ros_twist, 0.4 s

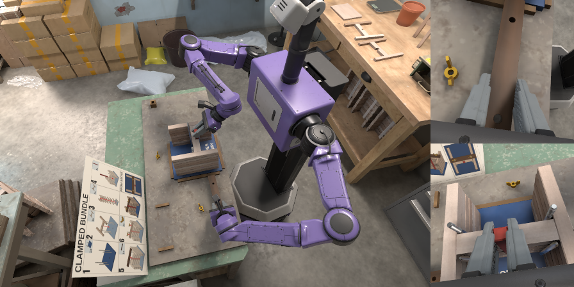R 429 -52 210, 72 -13 -69, -18 -98 0, 16. L 443 239 65, -10 -66 -75, -99 15 -1, 31. Base. Camera 567 557 1042, -19 -52 -83, -93 38 -2

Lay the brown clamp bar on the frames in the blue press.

right_twist: {linear: {x: 0.000, y: 0.001, z: -0.028}, angular: {x: 0.01, y: 0.01, z: 0.00}}
right_gripper: {position: 0.000}
left_twist: {linear: {x: 0.000, y: 0.001, z: 0.020}, angular: {x: 0.00, y: 0.00, z: 0.00}}
left_gripper: {position: 0.021}
cmd_vel: {linear: {x: 0.000, y: 0.000}, angular: {z: 0.000}}
